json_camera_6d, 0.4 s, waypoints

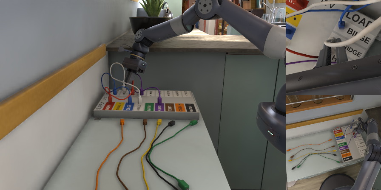R -73 -42 1225, -36 93 -4, -65 -22 73, 13. Base. Camera 383, 0 -96 -29
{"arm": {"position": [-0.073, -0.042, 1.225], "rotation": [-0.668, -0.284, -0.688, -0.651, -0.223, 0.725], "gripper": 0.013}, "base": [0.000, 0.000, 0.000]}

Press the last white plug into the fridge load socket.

{"arm": {"position": [-0.075, -0.038, 1.224], "rotation": [-0.669, -0.288, -0.685, -0.649, -0.223, 0.727], "gripper": 0.000}, "base": [0.000, 0.000, 0.000]}
